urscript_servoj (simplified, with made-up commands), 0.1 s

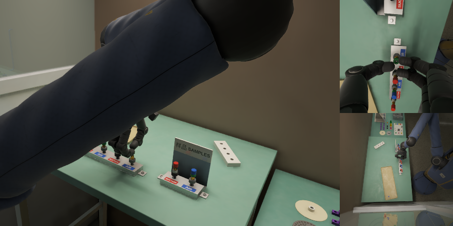R joints 30 135 -25 134 -69 35 -15, 339 -607 65, 1 0 -100, -69 72 0, 5, tips 0 -15 159, 15 14 161, -15 11 159. Torso joints 433. Base. Camera -394 -479 501, 88 -30 -37, -28 -95 9
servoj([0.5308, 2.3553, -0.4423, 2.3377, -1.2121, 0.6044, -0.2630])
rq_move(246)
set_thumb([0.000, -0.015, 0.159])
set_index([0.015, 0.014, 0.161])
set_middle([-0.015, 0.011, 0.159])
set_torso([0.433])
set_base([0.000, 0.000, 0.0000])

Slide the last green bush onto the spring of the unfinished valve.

servoj([0.5314, 2.3511, -0.4469, 2.3408, -1.2105, 0.5975, -0.2601])
rq_move(255)
set_thumb([0.000, -0.013, 0.157])
set_index([0.015, 0.010, 0.159])
set_middle([-0.015, 0.011, 0.160])
